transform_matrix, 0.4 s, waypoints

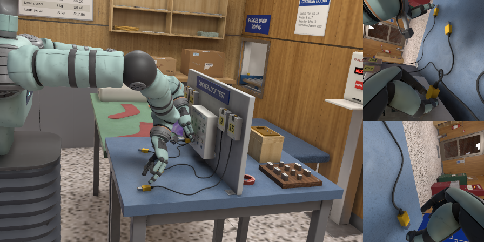R 423 -201 903, -52 -7 -85, 13 -99 0, 27, tips 13 12 104, 13 66 106, 5 36 62. L 624 20 942, 43 -5 -90, 10 100 -1, 4, tips 20 -28 104, 13 -51 106, 5 -38 53. Base. Camera 209 -1124 1338, 30 92 -27, 95 -29 8
right matrix: 0.842 0.132 -0.524 0.423 0.112 -0.991 -0.069 -0.201 -0.528 -0.001 -0.849 0.903; gripper: 0.027; thumb: 0.013 0.012 0.104; index: 0.013 0.066 0.106; middle: 0.005 0.036 0.062
left matrix: -0.896 0.097 0.434 0.624 0.082 0.995 -0.054 0.020 -0.437 -0.013 -0.899 0.942; gripper: 0.004; thumb: 0.020 -0.028 0.104; index: 0.013 -0.051 0.106; middle: 0.005 -0.038 0.053
base: 0.000 0.000 0.000

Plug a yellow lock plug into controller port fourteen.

right matrix: 0.841 0.132 -0.524 0.423 0.113 -0.991 -0.069 -0.201 -0.529 -0.001 -0.849 0.903; thumb: 0.013 0.011 0.104; index: 0.013 0.067 0.106; middle: 0.006 0.036 0.063
left matrix: -0.895 0.096 0.435 0.629 0.081 0.995 -0.053 0.021 -0.438 -0.012 -0.899 0.943; gripper: 0.000; thumb: 0.020 -0.042 0.099; index: 0.015 -0.035 0.101
